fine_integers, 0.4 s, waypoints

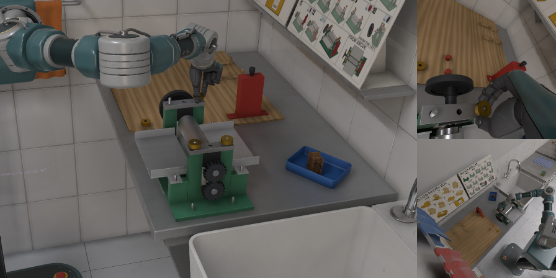R 506 -149 1029, -1 1 -100, 56 83 0, 20, tips 14 28 125, 24 63 126, 7 63 125, -10 43 56, -22 42 51. Base. Camera -19 -1477 1739, 33 79 -51, 93 -36 6
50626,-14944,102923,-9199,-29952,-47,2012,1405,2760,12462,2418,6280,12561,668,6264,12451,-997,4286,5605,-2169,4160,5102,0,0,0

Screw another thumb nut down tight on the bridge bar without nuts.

50575,-14969,102662,-17605,-25879,32,553,1821,5829,11354,2114,4604,11959,583,5096,11977,-1009,4313,5587,-2102,4079,5172,12,-8,-3
